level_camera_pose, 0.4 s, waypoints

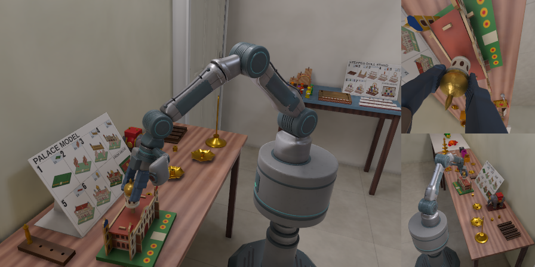R -192 600 787, -30 93 -23, 61 0 -79, 46. Base. Camera 778, 1 43 90, 100 -3 0
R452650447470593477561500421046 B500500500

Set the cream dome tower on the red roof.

R452655447470593477562500421037
